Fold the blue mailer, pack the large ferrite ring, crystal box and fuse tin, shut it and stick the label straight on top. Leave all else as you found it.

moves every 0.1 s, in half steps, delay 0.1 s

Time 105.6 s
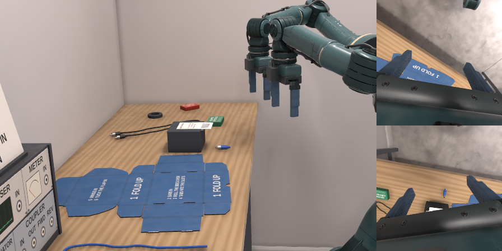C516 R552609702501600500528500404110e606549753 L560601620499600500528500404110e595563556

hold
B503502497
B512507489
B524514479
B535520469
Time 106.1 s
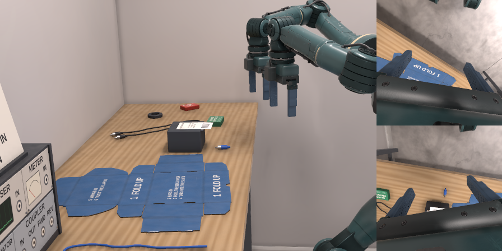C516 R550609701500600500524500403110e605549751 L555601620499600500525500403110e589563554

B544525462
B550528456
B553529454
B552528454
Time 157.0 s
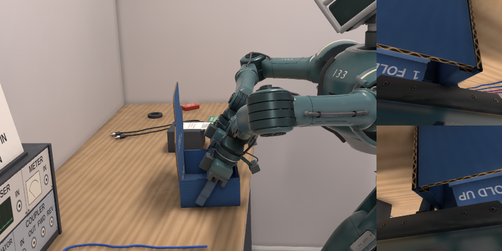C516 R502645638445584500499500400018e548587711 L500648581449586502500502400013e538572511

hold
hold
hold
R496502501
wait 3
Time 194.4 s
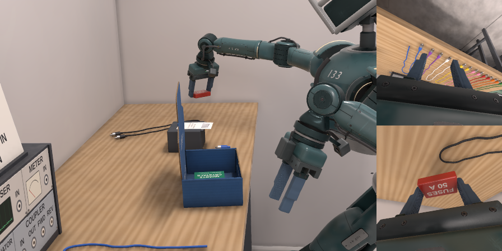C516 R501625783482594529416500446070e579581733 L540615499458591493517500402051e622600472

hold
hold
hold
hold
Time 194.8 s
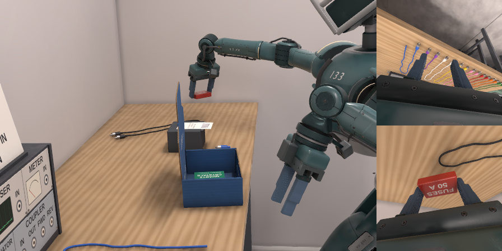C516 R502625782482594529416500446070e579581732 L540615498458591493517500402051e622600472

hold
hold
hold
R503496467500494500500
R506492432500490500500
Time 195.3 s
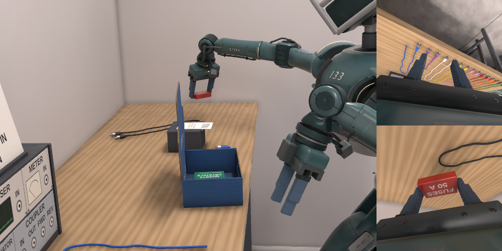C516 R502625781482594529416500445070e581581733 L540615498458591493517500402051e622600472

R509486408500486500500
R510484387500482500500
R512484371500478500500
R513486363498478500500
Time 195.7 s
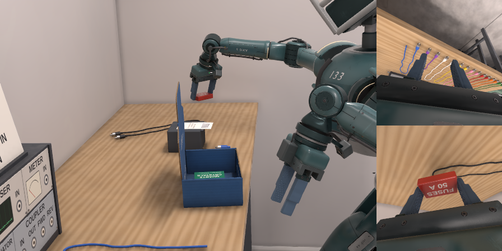C516 R504622759478594527424500435070e591581736 L540615498458591493517500402051e622600472

R512486359498478498500
R512488357498478498500
R512490361498478498500
R513494365500478500500
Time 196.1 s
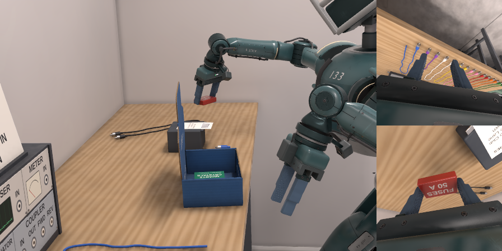C516 R506619728474594522435500424070e592581736 L540615498458591493518500402051e622600472

R511498367500478500500e473490492
R511498365498478498500
R511498363498478498500
R513500363500478500500
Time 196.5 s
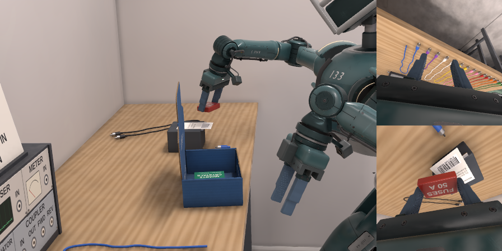C516 R509618699471594518449500414070e583579734 L540615498458591493518500402051e622600472

R511500365500478500500
R511498365498478500500e417482459
R511500365498478500500
R513502365500476500500
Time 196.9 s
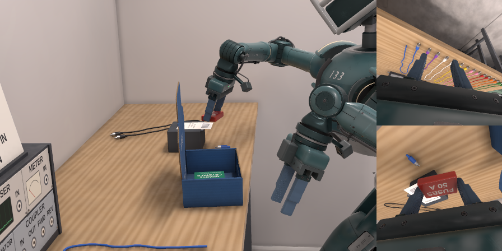C516 R512618669468594513464500407070e565576725 L540615498458591493518500402051e622600472

R514504361500476498500
R514506355500476498500
R514508355498476500500e413488397
R516510354498474500500e424486390
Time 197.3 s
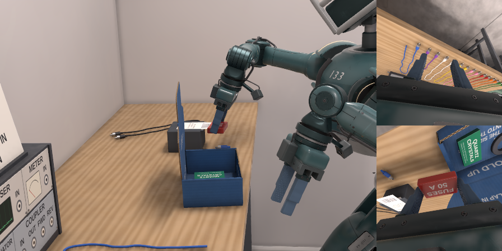C516 R515620638467594507481501402070e544574705 L540615498459591493518500402051e622600472

R513512363498476500500e435496388
R510514373498480500500e450500390
R503524394498484500500e464510406
R496536418500490500500
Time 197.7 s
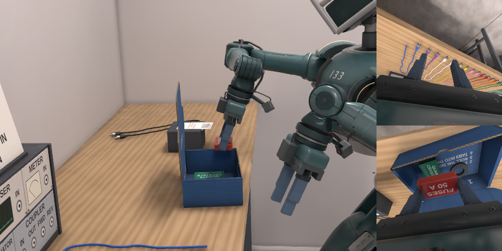C516 R518623609466594501498500400070e532574681 L540615498459591493517500402051e622600472

R492564447
R492588473
R495588491
R498576498
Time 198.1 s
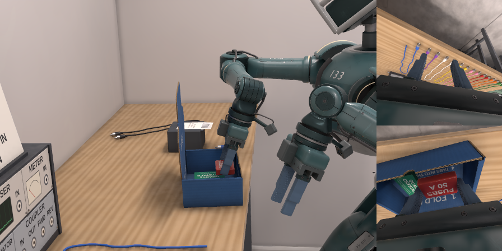C516 R517638598466594500501501400070e530583673 L540615498458591493517500402051e623600472

R498554500
R498534502500498500514
R500516502
hold
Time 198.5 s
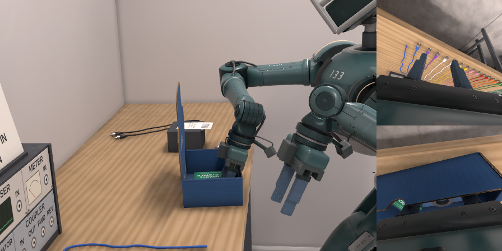C516 R516649598466594500502500400078e530587673 L540615498458591493517500402051e623600472

R500500500
hold
hold
R500462500 L484496527505486495497
R500420502500502500500 L463492554511468490495
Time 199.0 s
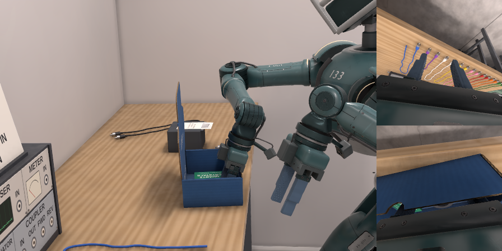C516 R516645598466594500502500400084e530585673 L539615500460591493522502402049e619597470

R502398514498504500500 L448490576514456486500
R506394529498508498486 L439488594518446483496
R503416566497526490500 L430486607521438481500
R499446603493544483472 L425484614523432478497
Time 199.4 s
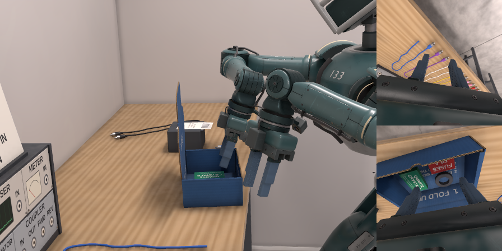C516 R517624606469595501491499400072e532575681 L525612520475596492558509419042e589574469

R493464632491560479500 L422484618525430476500e356410567
R489466649488572475476 L420484621527430476500e374430579
R487468651486578474500 L421482610527434478500e394456580
R481470646486580472491 L423486600529440478497e415476573
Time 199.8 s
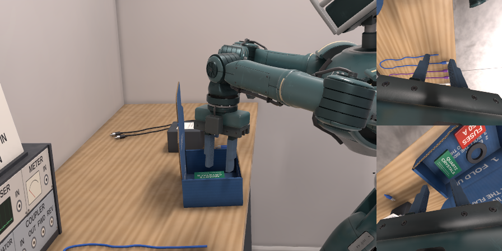C516 R515616637488599503443496418039e544575706 L508609545495600503592506461039e560559486

R464468628482584474500 L430490579535450479500
R444466603479586479500 L434496558544458482500
R424472561469582480500 L437500537553464486500
R410480523457574484500 L445502524555470492500
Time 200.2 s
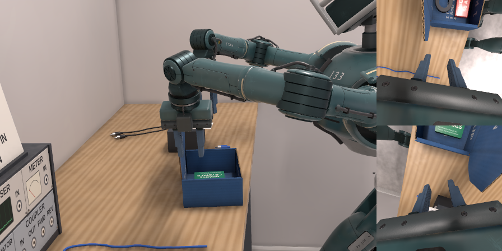C516 R501609659504598482403500476036e553576716 L493608560504592539600497496036e550562494

R419494495447556485500 L465500509536482497500
R439502480446536488500
R465504485465518495500 L498498500502498502500
R487502494488506500500
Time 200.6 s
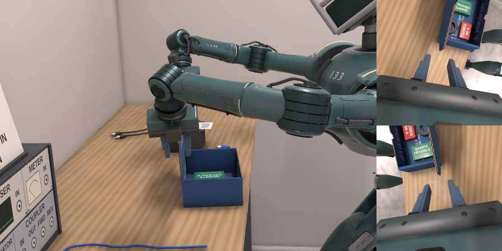C516 R490609657504588452400504499036e552581716 L490608561503588548600496501036e550566492

hold
hold
hold
hold
R501518478500500500492 L501516520500502500492
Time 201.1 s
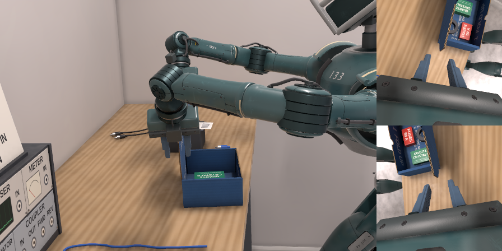C516 R489608657503588452400504499036e552582716 L490608560502587548600496502036e550566492

R500534460500500500479 L499532538500502500479
R501534462 L497534537
R501520476500500500478 L499522522500500500477
R502508488e498498498 L501510510
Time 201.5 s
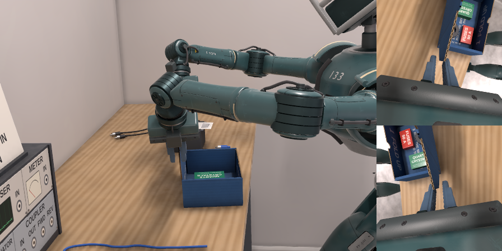C516 R490615650504588452400504499007e551584714 L489615567503587549600496501006e547568494

Re502496502 L501502504
hold
hold
R502500500500506500500 L502500502500494500500
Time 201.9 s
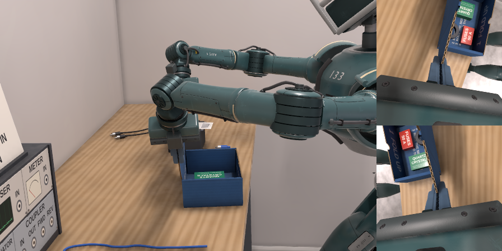C516 R490615649503588452400504499002e551584714 L489615568503587548600497501002e547568494

R508500499500516500500 L508502503500484500500
R521502495501540504500 L521502505498458502500e534482471
R533502491501564508500 L534502509499434506500e549468463
R536502487501574506500 L538504515499426504500e543458476
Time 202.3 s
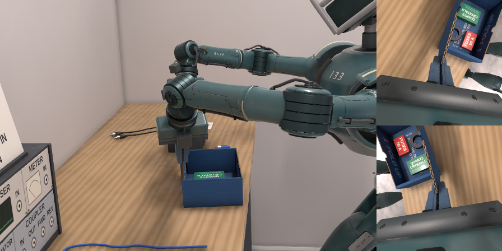C516 R494615649487588454404500529002e558583721 L494615568486587546595500530002e554565489

R532502481500572502500 L533504520498426500500
R529502478500570500500 L527504522498428498500
R525502474500572500500 L524504525500428498500
R522502471498572498500 L520504527500428498500
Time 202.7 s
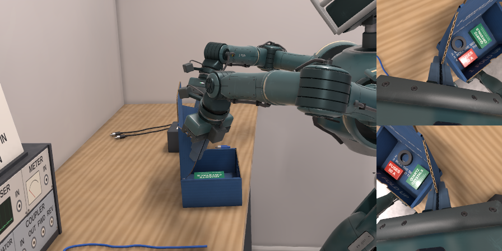C516 R501615645463587468434499575003e562581724 L500614573463587532566500575002e557555490

R518502467498572500500 L516504530500426498500
R515504464500574500500 L513506535498422500500
R513504462498576502500 L511506535499420504500
R511508466497568510500 L510510531501428510500
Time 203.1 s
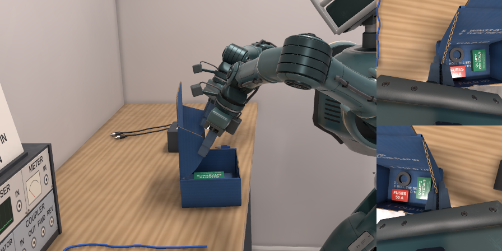C516 R504615638450586493485500599003e551578714 L504615580450586507515500599002e549544506

R512512472497554519500 L509514523503442518500
R516518484496532527500 L512520512500466528500
R518524495497512535500 L516524502499486536500
R518528501499502538500 L518528497497496539500
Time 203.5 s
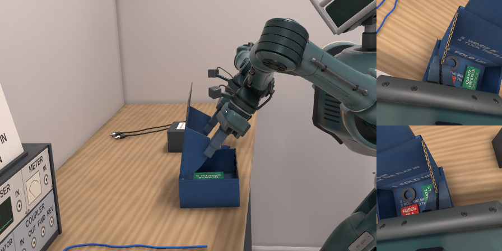C516 R508618634433574505511503599003e544580706 L507618584433574495488496599002e544541521

R516528502499500538500 L514528498495498539500
R512526502501498534500 L512524496495500535500
R508522503502496526500 L509520495496504527500
R504514501502496514500e498494500 L505512495496502515500
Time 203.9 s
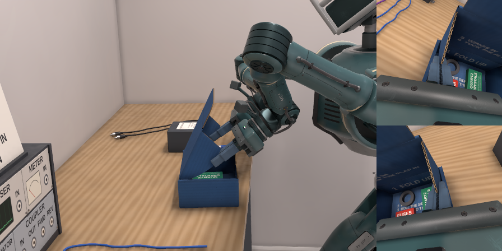C516 R511623634415553504507504600003e543586705 L510624583416554496492495600002e538545532

Le497500519
L500500498498498500500
R500504502
hold
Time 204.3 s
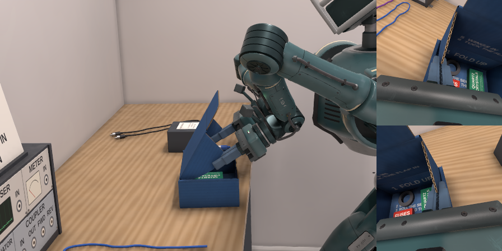C516 R511624634414551504506504600003e543584705 L511624583414552496492495600002e537545534

L498500498498498500512
hold
hold
L500500502
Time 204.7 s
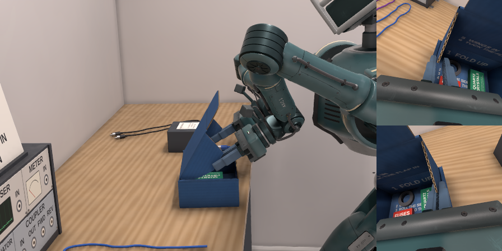C516 R511624634414551504506504600003e543584705 L511624583414552495492496600014e537545534

L502500502500500498505
L512504502503500490500
L525510505503502477500
L537516505503502461500
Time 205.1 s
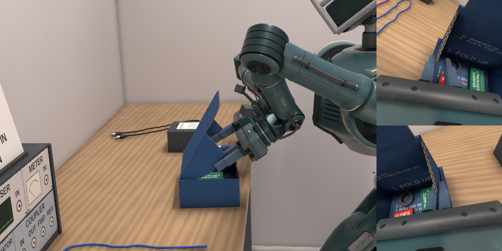C516 R511624634414551504506504600003e543584705 L513625583419559496492495600020e538545531

L544518500503502449504e522488444
L532502457500502458500e544484409
L514482411494504471504e567484377
L495462422486522476500e583472391
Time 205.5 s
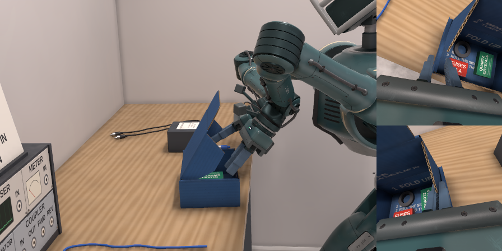C516 R511624634414551503506504600003e543584705 L520625574440580496492499600028e547542512

L483444464480542475500e577470428
L476432487478552473504
L472430490478556471500
L474430486476558471503e508522471
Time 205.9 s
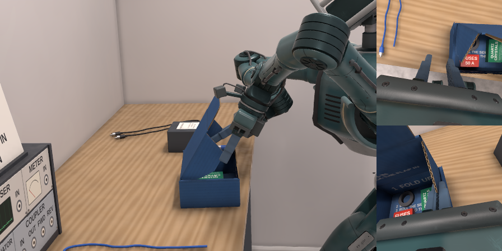C516 R511624634414551504506504600003e543584705 L515611568457590501529512595032e561538499

L474432488477562469500e488530484
L472438490479568467500
L469448507483576464500
L464460527488584461504
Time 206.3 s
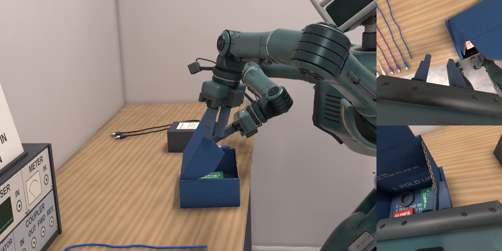C516 R511624634414551504506504600003e543584705 L508597566482598502574512566035e556542500

L460470544494588460500
L459474554499586462500
L465480566500572470500
L474488572501550478500
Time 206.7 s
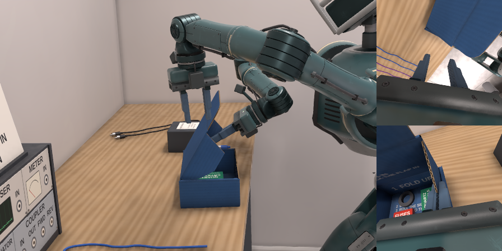C516 R511624634414551504506504600003e543584705 L500591578512599501599488510039e541546519

L490496584500526488500e471502593
L510506600500510498509e484496583
L530518585e493498551
L541532549500498502511e497502510
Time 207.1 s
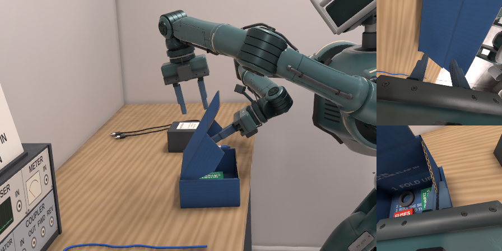C516 R511624634414551503506504600003e543584705 L502593597518598499598482498048e536546537

L539538519e500504486
L527540506502500500513e498508484
L513544504502500512500
L500542500501498532500
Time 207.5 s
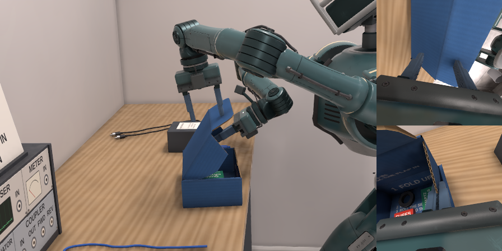C516 R511625634414552503506504600003e543585705 L508600600515599500599485498069e536547534

R498496500500502500500 L494530499501498534500
L492518497
hold
hold
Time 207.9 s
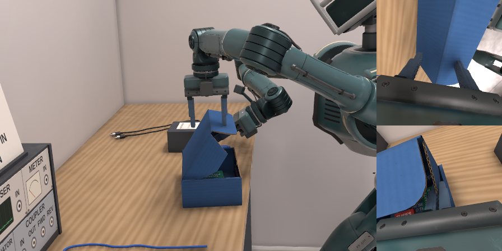C516 R511625634415552503507505600002e543585706 L508603600501600500600499498069e538545531

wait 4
R500496500
hold
hold
R500498500500500500500 L496508499501500504497
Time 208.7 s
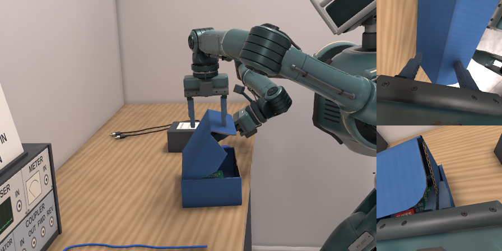C516 R511624634415552504507504600002e543584705 L508604600501600500600499498069e538545531

R503498506500500488500 L492520499499500510500
R505496507501498476500 L486530498500500516488
R503498506499500482500 L484530498499498520500
R503500504499500492500 L481526497499498524488
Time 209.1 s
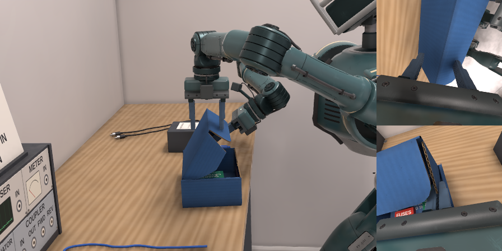C516 R511624635420560503506504600003e545582708 L506607600493600500600507498056e538545530

L482518499502500526500
R500502500500500498512 L483512496501500524491
R500504498 L490508497500500512500
R504504497498500498514 L498506498499498496496
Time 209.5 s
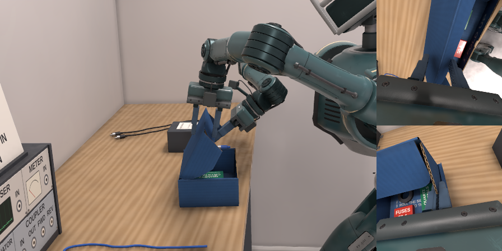C516 R511624635421562503506503600010e545582708 L504610600478597501597522498040e539544529

R514506498496500488500 L502506498500498488500
R524510499497500476500 L506506499500500486500
R536516499497498464500 L506506497501500490500
R541516506498498456504 L504506497499500494500
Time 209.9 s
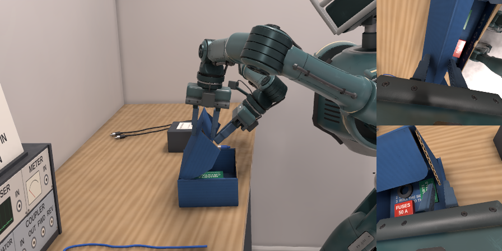C516 R515626635430571502507504600020e546582709 L505610600485599500599515498038e538545530

R527500551502498459500 L504506497499500496496
R507484594509494466506e584472579 L506508497500498500490
R494474610517472475500e609470587 L512514498501498508500
R487470607521448481500e611486571 L518520497500500516508
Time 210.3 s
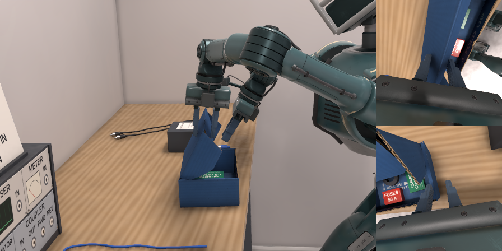C516 R520624649452588503502498600030e563577724 L505610600484599500599516499031e538545529

R488478574516456488500e577500546 L520526497499500524500
R494490529507480495500e526500512 L522532497499498533500
R499498504e502498500 L522536497499498538500
L520538495499498538500
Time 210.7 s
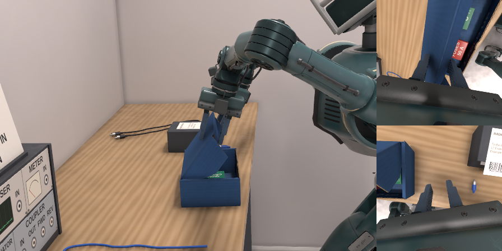C516 R518620661459591499477490597030e573577729 L510615600463593500593537498040e541540530

R500502500 L516536496501500534500
L514534496500500530500e503488536
L512530496501498522500
L510528499502498512500
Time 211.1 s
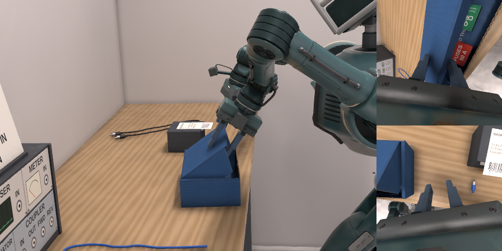C516 R518621661459591500477490597030e573577729 L514622600441581501581559498041e542537537

L506520497501500504500
L502510498
hold
hold
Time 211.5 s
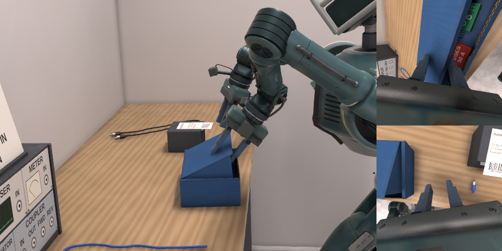C516 R518621661459591500477490597030e573577729 L515625600438578502578562499041e541538539

hold
hold
R498502500
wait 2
L508506499498498474512
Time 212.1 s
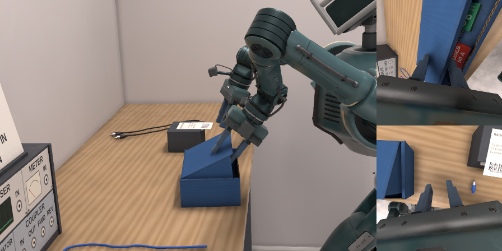C516 R518621661459591500477490597030e573577729 L515625600438578501578562499041e541538539

L520506499499498448523
L523502503501500439500
L525502505501500439511
L521508503501500449500
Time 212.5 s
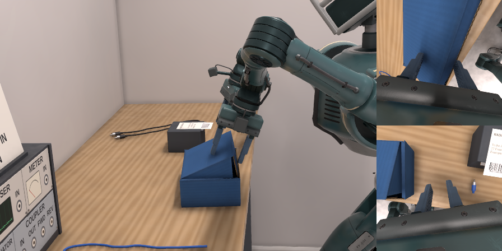C516 R518621661459591500477490597030e573577729 L520625600474597500597526499069e539543531

L516518502501502462503
L514522500500502472500
L510524499501500478500
L506528499500500484500
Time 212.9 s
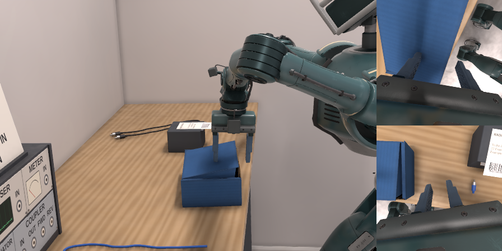C516 R518621661459591500477490597030e573577729 L523629601497600500600503498073e535550530

L502532498499500490500
L502522498
hold
hold
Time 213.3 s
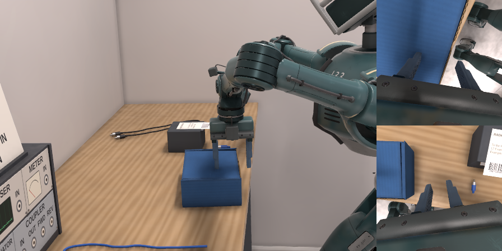C516 R518621661459591500477490597030e573577729 L523633601500600500600500498072e534553530

R496486531519476505505 L505474493e511480490
R495472565538452511509 L509440479500504498494
R496464585547438516500 L501426437494526501500
R493470594553430517500 L489436393486552502488
